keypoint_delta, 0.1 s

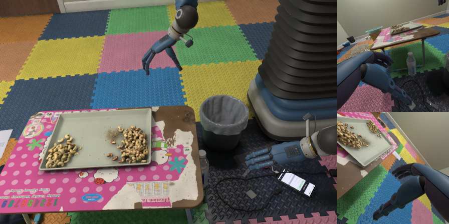R -49 647 977, 0 100 0, -100 0 -8, 116, tips 15 -27 139, 23 111 142, 6 111 142, -11 111 137. L 300 786 612, -27 86 43, 94 14 32, 114, tips 15 23 140, 23 -106 143, 6 -106 142, -11 -107 137. Camera 1077, -3 67 74, 100 5 0

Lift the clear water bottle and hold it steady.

R500500500500500500500500500 L493528492471480529488476512t500500501i500500500r500500500
